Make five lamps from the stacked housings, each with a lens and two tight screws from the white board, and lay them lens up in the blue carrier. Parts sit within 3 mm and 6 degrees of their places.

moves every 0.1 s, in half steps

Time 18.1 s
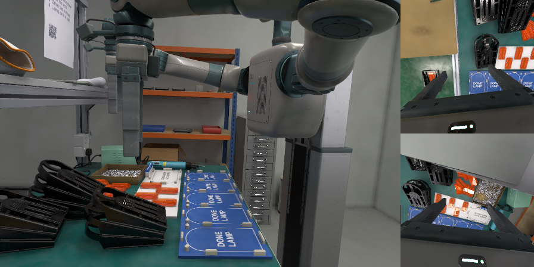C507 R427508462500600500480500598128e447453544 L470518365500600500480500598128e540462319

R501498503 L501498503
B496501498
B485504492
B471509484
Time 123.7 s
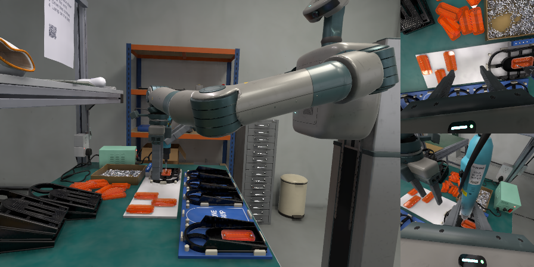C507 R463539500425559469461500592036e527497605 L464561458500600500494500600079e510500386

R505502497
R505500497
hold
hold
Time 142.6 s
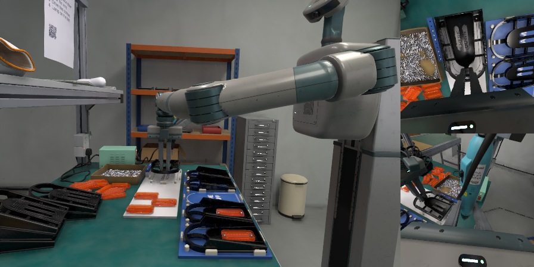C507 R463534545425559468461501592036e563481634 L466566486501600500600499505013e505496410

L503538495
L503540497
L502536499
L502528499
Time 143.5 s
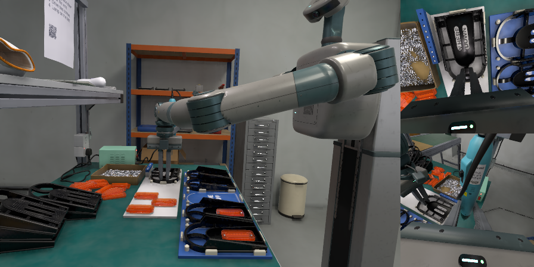C507 R463534544425559468461501592036e563481634 L466574485501600500600499506013e506501410

hold
hold
hold
L502486499
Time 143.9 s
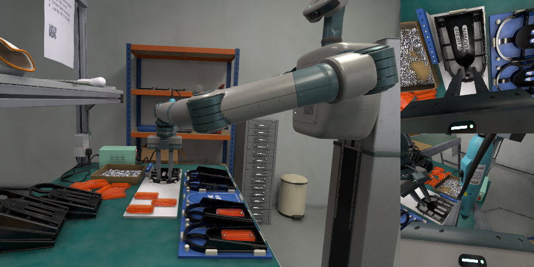C507 R463534544425559468461501592036e563481634 L466575485501600500600499506031e506501410

L502468499
L501442490e492466492
L498422477e491456479
L494426447e494456455
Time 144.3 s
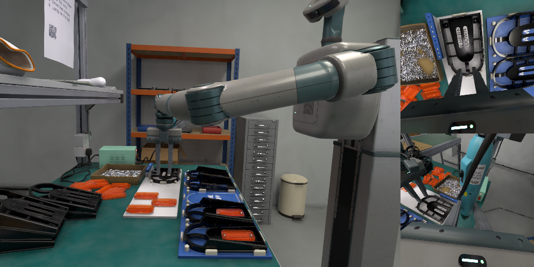C507 R463534545425559468461501592036e563481634 L466565483500600500600500506031e505497408

L488450408
L482476375500500500500
L478490359
L478494359
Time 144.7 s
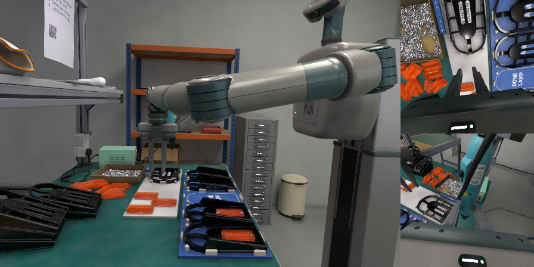C507 R463534544425559468461501592036e563481633 L462560463500600500600500506031e507493393

L479494362
L482500383e525494422
L488508414e518496447
L495516451
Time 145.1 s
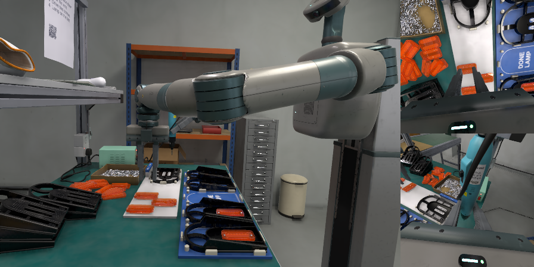C507 R463534544425559468461501592036e564481634 L459561444500600500600500506031e511492378

L500516477
L500510492
hold
L502500499
hold
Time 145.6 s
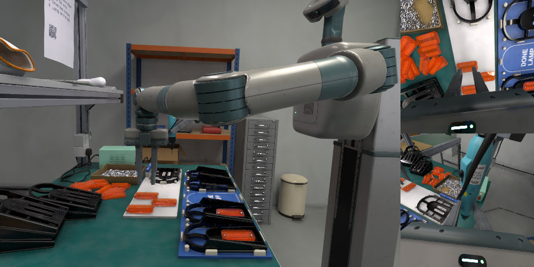C507 R463534545425559468461501592036e564481634 L458563443501600500600499506031e512493376

hold
hold
L502512499499500502540
L502526499499502502540
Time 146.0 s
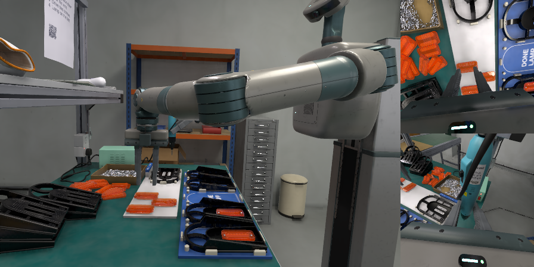C507 R463534544425559468461501592036e564481634 L458564443500600500600500506054e512493376

L502536499500502500540
L501538498500500500518
L502536499
L502532499
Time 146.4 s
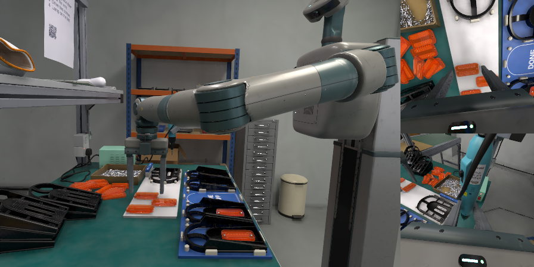C507 R463534544425559468461501592036e564481634 L458571443500600499600500505087e512497377

L502518499
L503508497
hold
hold
L502498499
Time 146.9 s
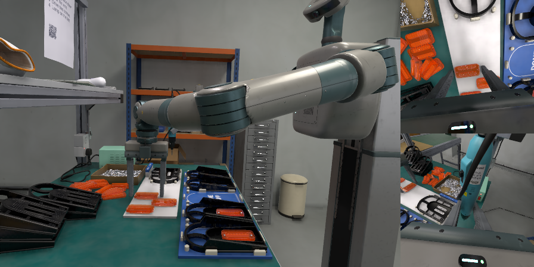C507 R463534544425559468461501592036e564481634 L458573442500600499600500505087e513499377

L502498499502500501486
hold
hold
hold
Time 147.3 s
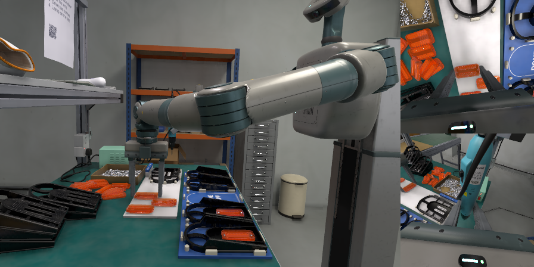C507 R463534544425559468461501592036e564481634 L458573443500600500600500505076e513499377

L502494499
L502474499500500500496
L501452502500498500500
L504434524500484500500
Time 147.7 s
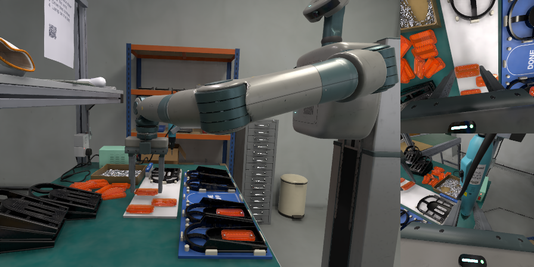C507 R463534544425559468461501592036e564481634 L458569443500600500600500506076e513497376

L507430550500466500500
L510448579500446500500
L512474601500432500500e472494581
L513492611500424500500
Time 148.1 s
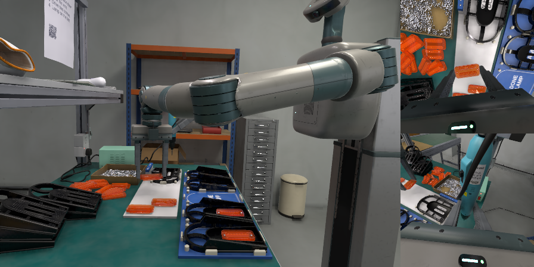C507 R463534545425559468461501592036e564481634 L460561457500600500592500538076e509494385

L512498615500422500500
L512498615500422500500
L513498613500422500500
L515500614499422502500
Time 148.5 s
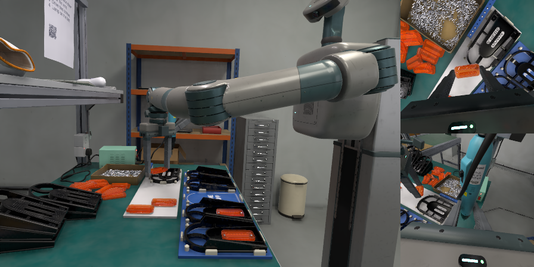C507 R463534544425559468461501592036e564481634 L462561477501600500565500576076e506496402

L514500616501420502500
L514500616501420502500
L513498613502422501500e502500615
L512500609500426500500
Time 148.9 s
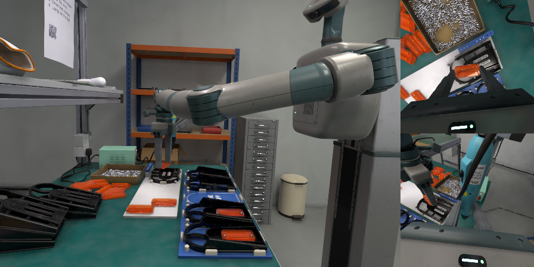C507 R463534544425559468461501592036e563481633 L464562497501600500522500597076e505498421

L511504598499432502500
L510520569501452502500
L507532537501472502500
L504530509
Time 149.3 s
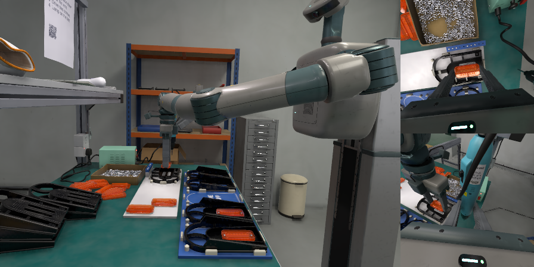C507 R463534545425559468461501592036e563481633 L465566509500600499495501600076e508499435

L502520501
L502508499
L502502499
hold
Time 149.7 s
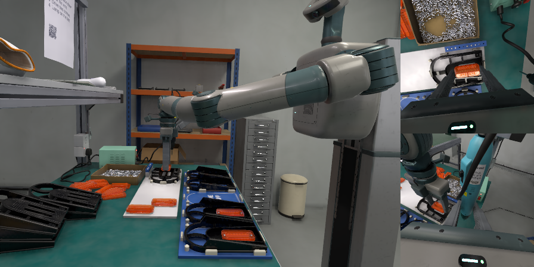C507 R463534544425559468461501592036e563481633 L465568509500600500494500600076e508501435

hold
hold
L505508497
L507520498
L507528498
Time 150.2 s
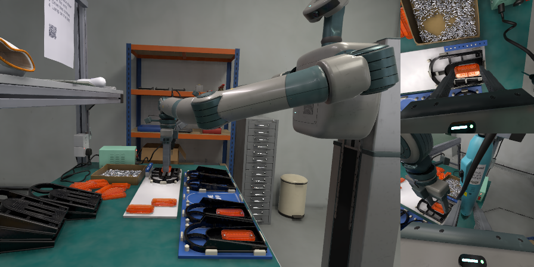C507 R463534545425559468461501592036e563481633 L465570509500600500494500600076e508501435

L504526499
L502516499
hold
hold
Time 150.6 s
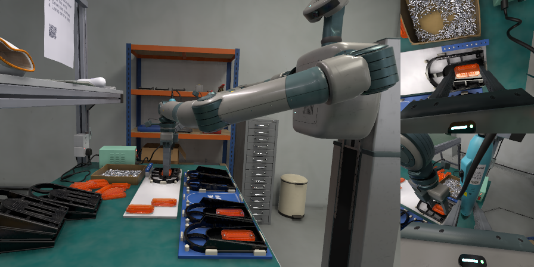C507 R463534544425559468461501592036e563481633 L465573509500600500495500600076e509504436

L502498499
hold
L502498499498500499510
L502498499498500499503
L502494499
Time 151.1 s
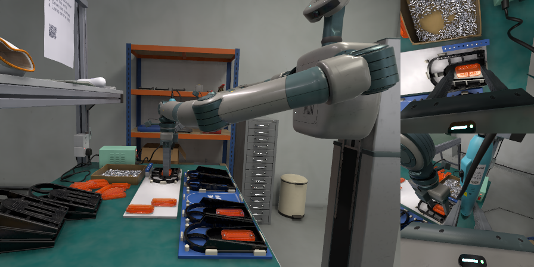C507 R463534544425559468461501592036e563481633 L465573509500600499495501600079e509503436

L502478501
R501494496 L502456494
R493494481 L501438473
R478494459 L502434447
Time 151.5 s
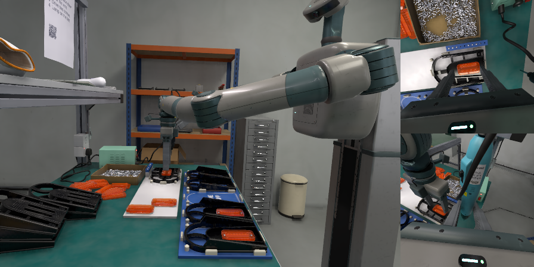C507 R462534543425559468461501592036e562482633 L465566507500600499494501600079e508501435

R457496428 L501452405e484484405
R439496403501500502500 L501474372e490498375
R429496388 L501490351e499506359
R430496384 L502494345501500498500e507508359
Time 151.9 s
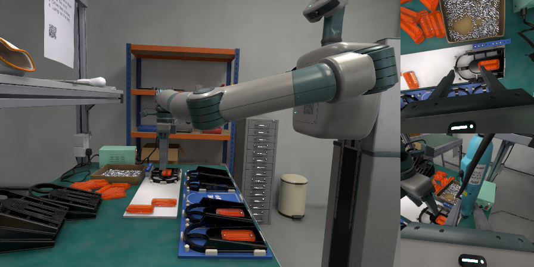C507 R451534527425559469461500592036e546486624 L465561486500600499494500600079e506500415

R441494403502500501500 L502494347e516508363
R459494429 L502496354501500498500e519502375
R477498461 L504496379
R493502481 L504496410
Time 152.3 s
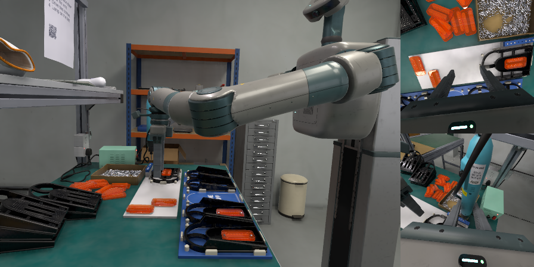C507 R444535515426559469461499592036e532488613 L464561462500600500495500600079e509500392

L503496449
L502498476
hold
R502496499
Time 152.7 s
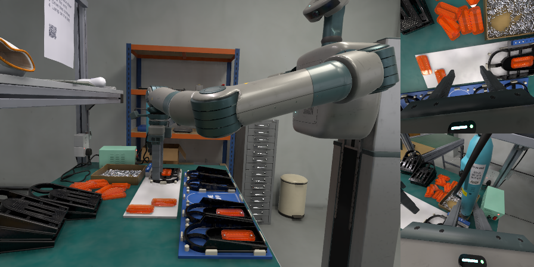C507 R444535515426559469461500592036e532489612 L464561458501600500495500600079e510500386

hold
R502496499
R501500498499498502500
R498506499
R498510499
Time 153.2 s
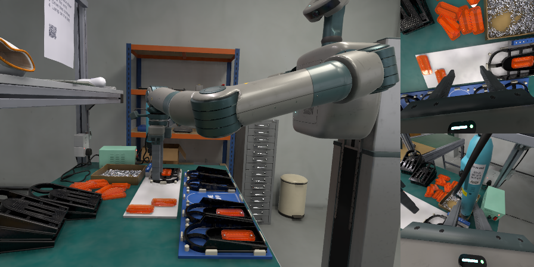C507 R443536515426559468461500592036e532489612 L464561458501600500495500600079e510500387

R500510500
R502506499
hold
R502488499499500502500
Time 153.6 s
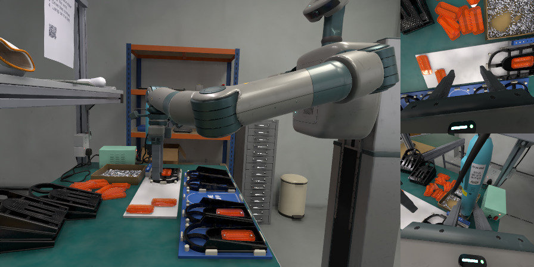C507 R443538515426559468460500592036e532490612 L464561458501600500495500600079e510500387

R505478497
R516470488
R533472476
R555484457
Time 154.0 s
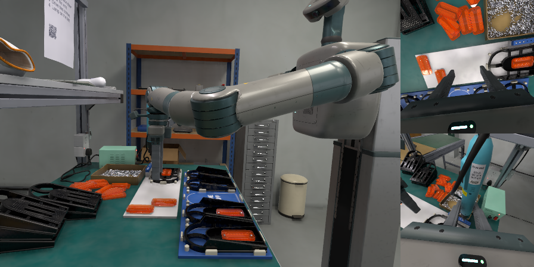C507 R445535514426559468461500592036e532489612 L464561458501600500495500600079e510500387

R573494445
R578504442e479520471
R573508445
R560510454
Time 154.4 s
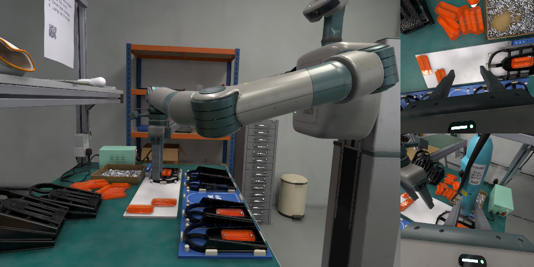C507 R457536505425559469461500592036e529492608 L464561458501600500495500600079e510500387

R550508462
R532506475
R518506486
R508504494
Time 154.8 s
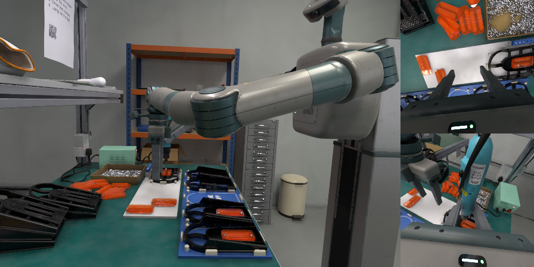C507 R463538501425559469461500592036e527495605 L464561458501600500495500600079e510500387

R505502497
R503502497
R503502497
hold
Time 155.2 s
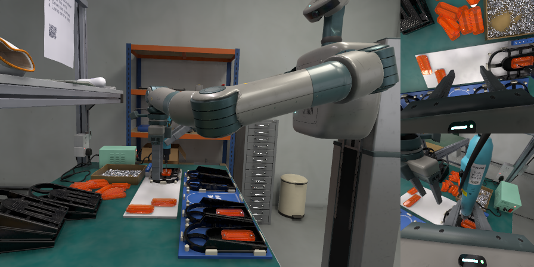C507 R463540501426559468461500592036e527496605 L464561458501600500495500600079e510500387

hold
hold
R505500497
R505506495
R503510495
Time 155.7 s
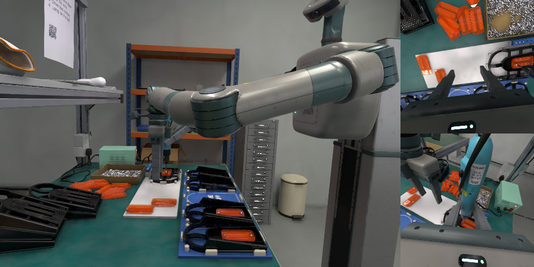C507 R463540500426559468461500592036e527497605 L464561458501600500495500600079e510500387

R503508497
hold
R504498501
R504496501
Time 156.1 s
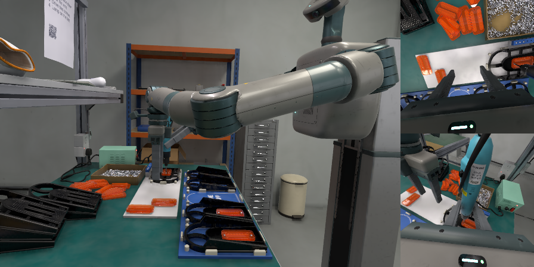C507 R463542500426559468461500592036e528498605 L464561458501600500495500600079e510500387

R504498501
R502500499
R502504499
R504508499
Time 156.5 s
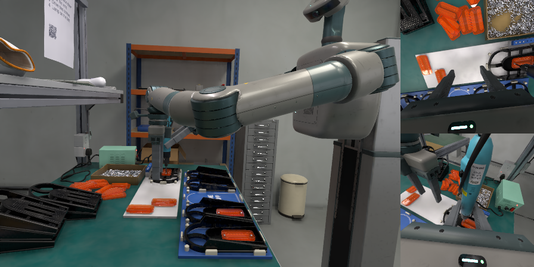C507 R463543501425559468461500592036e528499605 L464561458501600500495500600079e510500387

R504512499
R504512499
R504514499
R505512497
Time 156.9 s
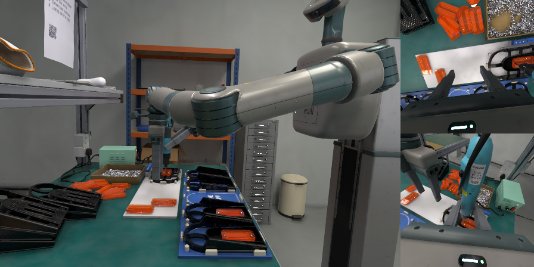C507 R463544501425558468460499592036e529500605 L464561458501600500495500600079e510500387

R503510497
hold
L501498498
R502510499
hold
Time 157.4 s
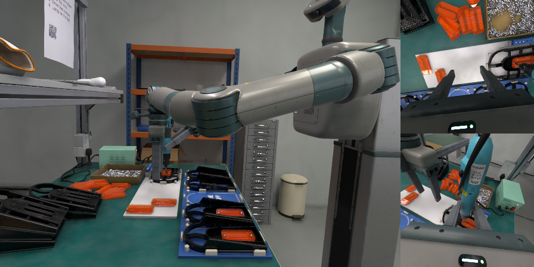C507 R463544501425557468461499592036e529500605 L464561458501600500495500600079e510500387

hold
R502496499
R501480498
R482462499
R461450500500500500500
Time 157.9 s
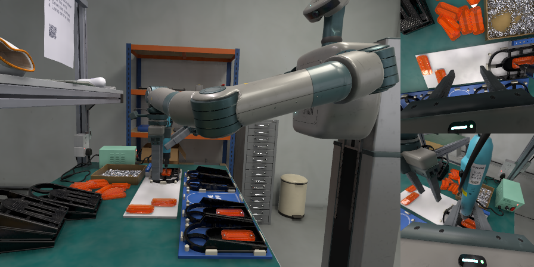C507 R462543501426559468461500592036e528498605 L464561458501600500495500600079e510500387

R432444498
R418454498
R421466500
R440476500
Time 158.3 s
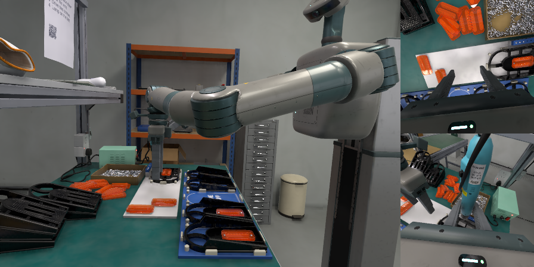C507 R449536501426559468461500592036e524493603 L464561458501600500495500600079e510500387

R467486499
R488494499
hold
R502498499
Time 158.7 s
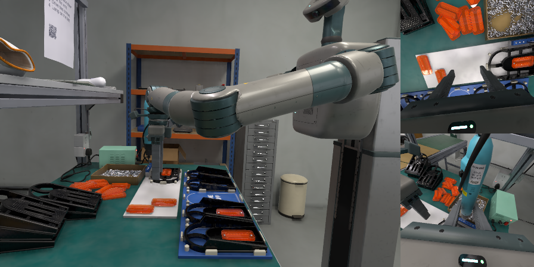C507 R445535501425558468461500592036e524492603 L464561458501600500495500600079e510500387

hold
hold
hold
R502500501
R500504500499500502500e499500498
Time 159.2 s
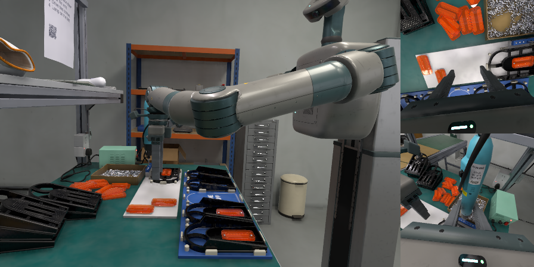C507 R445536501425558468461500592036e524492603 L464561458501600500495500600079e510500387

R500508500
R500506500
R502506499
R502500499
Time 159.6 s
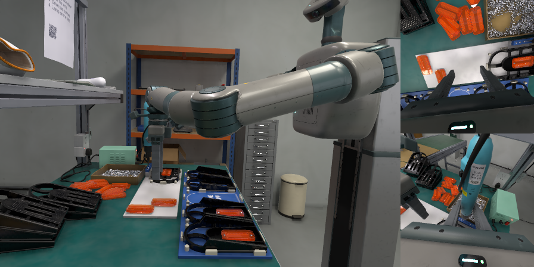C507 R444538502425558468461500592036e524493603 L464561458501600500495500600079e510500387

R502486499
R508472502
R528470520
R554478539
